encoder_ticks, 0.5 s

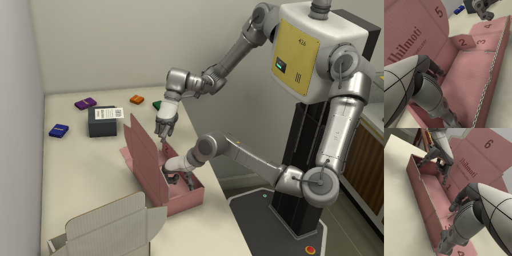R joints 18 24 -29 122 32 -76 3, 561 -93 92, 10 9 -99, 69 71 14, 29, tips 15 20 122, 17 82 123, 7 47 80, -11 44 71. L joints 37 41 -55 110 33 -62 34, 616 110 57, 0 0 -100, -82 57 0, 73, tips 9 10 133, 16 -112 134, 7 -47 80, -11 -43 71. Torso joints 775. Base. Camera 1066 1034 1037, -39 -72 -58, -90 43 7
2250,2320,1714,3436,2411,1187,2080,29,15,20,122,17,82,123,7,47,80,-11,44,71,2464,2512,1425,3300,2428,1341,2437,73,9,10,133,16,-112,134,7,-47,80,-11,-43,71,775,0,0,2048

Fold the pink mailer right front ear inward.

2245,2326,1695,3355,2444,1269,2009,29,14,20,122,17,82,123,7,47,81,-11,44,71,2427,2479,1408,3230,2376,1401,2423,73,8,10,133,16,-112,134,7,-47,79,-11,-44,71,775,0,0,2048
